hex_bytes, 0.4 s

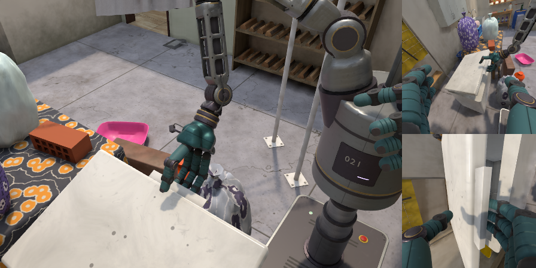R -92 855 761, -43 68 -60, 40 73 55, 91, tips 0 -61 232, 37 58 234, 0 58 234, -37 58 234. L 359 410 547, -88 45 12, 24 22 94, 202, tips 0 120 232, 37 -117 234, 0 -117 234, -37 -117 234. Camera 1010, 0 63 77, 100 0 0

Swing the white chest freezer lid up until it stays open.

8073846A877E81D7FF9FE8008008008008008008008008008008008007FF7FF7FE801800800000800800800800800800800800800800800800
